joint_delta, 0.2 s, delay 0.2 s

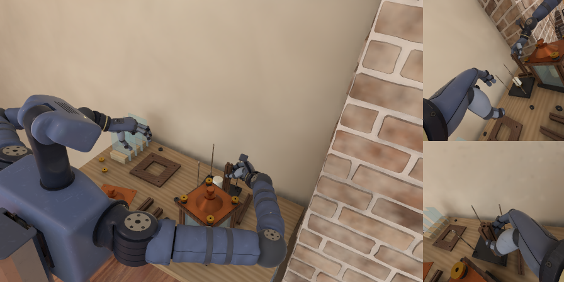R joints 80 61 -93 89 123 -25 19, 623 -215 1068, -1 76 -64, 100 1 0, 18, tips 15 29 124, 23 62 125, 7 63 125, -10 41 57, -21 39 54. L joints 73 68 -70 133 60 -37 31, 481 115 1158, 33 -33 -88, -62 63 -47, 66, tips 15 -6 124, 24 -87 125, 6 -87 125, -10 -41 66, -22 -39 60. Torso joints 780. Base. Camera -320 -606 1994, 71 36 -61, 50 -86 7

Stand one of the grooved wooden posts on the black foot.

R399476549459534526410485t503529488i499485495m498485493r500500499l501500501 L500500500500500500500499t500500500i500500500m500500500r500500500l500500500 B500500500
